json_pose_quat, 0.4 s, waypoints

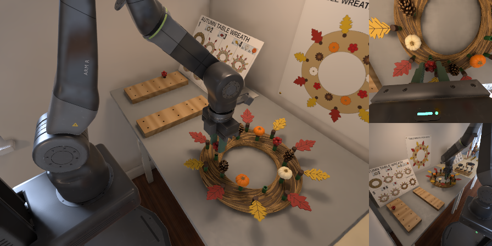R 434 -203 100, 0 0 -100, -15 -99 0, 29. Base. Camera 71 -503 618, 46 58 -67, 77 -64 -3
{"arm": {"position": [0.434, -0.203, 0.100], "rotation": [0.000, -0.997, 0.077, 0.000], "gripper": 0.029}, "base": [0.000, 0.000, 0.000]}

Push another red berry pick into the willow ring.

{"arm": {"position": [0.434, -0.203, 0.091], "rotation": [-0.002, -0.997, 0.077, -0.001], "gripper": 0.000}}
